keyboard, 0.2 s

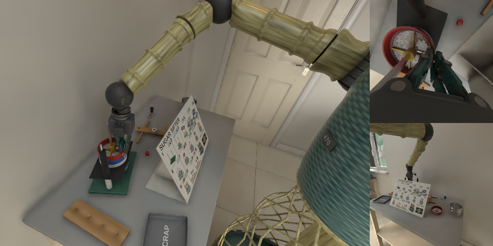R -168 549 516, 0 100 -1, 100 0 3, 8. Base. Camera 720, 8 61 79, 99 -14 0

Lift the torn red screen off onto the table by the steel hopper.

> r8 s1 x8
